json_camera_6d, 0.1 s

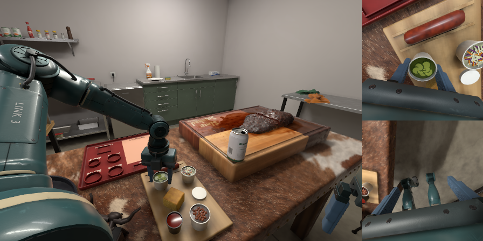R 303 194 222, 0 92 39, 80 24 -56, 110. L -73 211 535, 0 92 39, 99 5 -12, 56. Base. Camera 454, 0 -92 -39
{"right": {"position": [0.303, 0.194, 0.222], "rotation": [0.606, -0.311, 0.732, 0.795, 0.237, -0.558], "gripper": 0.110}, "left": {"position": [-0.073, 0.211, 0.535], "rotation": [0.128, -0.387, 0.913, 0.992, 0.053, -0.116], "gripper": 0.056}, "base": [0.000, 0.000, 0.000]}

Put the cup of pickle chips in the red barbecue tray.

{"right": {"position": [0.303, 0.194, 0.222], "rotation": [0.606, -0.311, 0.732, 0.795, 0.237, -0.558], "gripper": 0.110}, "left": {"position": [-0.080, 0.176, 0.525], "rotation": [0.129, -0.388, 0.913, 0.992, 0.052, -0.118], "gripper": 0.050}, "base": [0.000, 0.000, 0.000]}
